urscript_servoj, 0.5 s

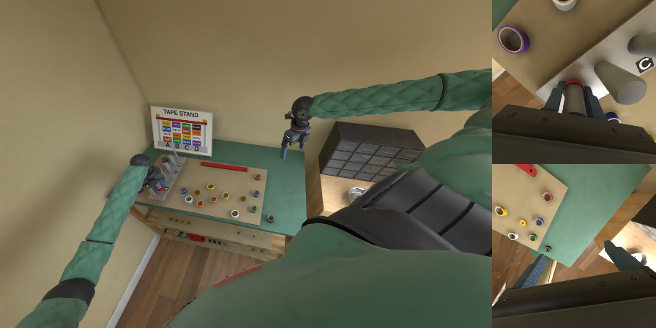R joints -4 96 -16 132 84 -73 37, 482 -491 1122, -4 1 -100, 8 -100 -2, 110. L joints 33 20 -41 84 36 -98 35, 804 134 865, 0 0 -100, 0 -100 0, 37. Torso joints 903. Base. Camera 129 -44 1658, 56 -32 -77, -50 -87 0
servoj([-0.0619, 1.6765, -0.2736, 2.2994, 1.4584, -1.2708, 0.6458]) # right
rq_move(0) # right
servoj([0.5827, 0.3571, -0.7138, 1.4660, 0.6257, -1.7045, 0.6183]) # left
rq_move(170) # left
set_torso([0.903])
set_base([0.000, 0.000, 0.0000])

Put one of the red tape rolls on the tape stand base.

servoj([-0.1726, 1.4563, -0.1667, 2.3448, 1.2773, -1.4276, 0.6889]) # right
servoj([0.5824, 0.3569, -0.7139, 1.4650, 0.6255, -1.7036, 0.6180]) # left
rq_move(188) # left
set_torso([0.904])
set_base([0.000, 0.000, 0.0002])
